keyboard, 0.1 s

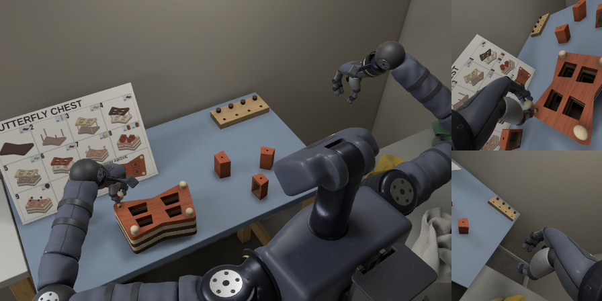R 359 894 1133, 0 100 0, -50 0 87, 32, tips 15 23 124, 23 70 126, 6 71 125, -10 40 66, -22 39 60. L -283 1022 853, -1 100 0, -17 0 -99, 12, tips 15 -33 124, 24 -60 125, 6 -60 125, -10 -42 56, -22 -42 51. Base. Camera 1147, 1 71 71, 100 -1 0

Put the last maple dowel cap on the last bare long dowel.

L> s1 x12
